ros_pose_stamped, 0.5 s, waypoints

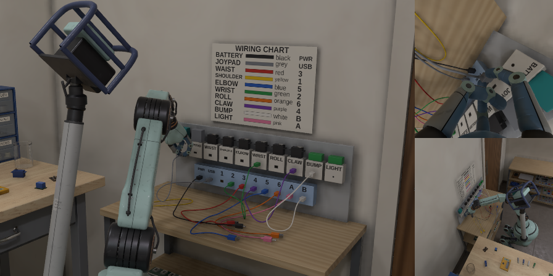R 602 267 167, 53 3 -85, 85 1 53, 20, tips 0 28 101, 14 3 143, -12 3 142. Base. Camera -942 -800 652, 83 51 -22, 53 -85 1
pose: {position: {x: 0.6019, y: 0.2666, z: 0.1666}, orientation: {x: 0.674, y: 0.686, z: 0.202, w: 0.186}}
gripper: {position: 0.0203}
thumb: {thumb_x: 0.0000, thumb_y: 0.0277, thumb_z: 0.1007}
index: {index_x: 0.0137, index_y: 0.0032, index_z: 0.1433}
middle: {middle_x: -0.0123, middle_y: 0.0027, middle_z: 0.1424}
base: {forward: 0.0000, left: 0.0000, turn_left: 0.000}

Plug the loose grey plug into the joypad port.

pose: {position: {x: 0.6050, y: 0.2667, z: 0.1636}, orientation: {x: 0.674, y: 0.686, z: 0.202, w: 0.186}}
gripper: {position: 0.0053}
thumb: {thumb_x: 0.0000, thumb_y: 0.0276, thumb_z: 0.1007}
index: {index_x: -0.0062, index_y: 0.0014, index_z: 0.1326}
middle: {middle_x: 0.0070, middle_y: 0.0018, middle_z: 0.1318}
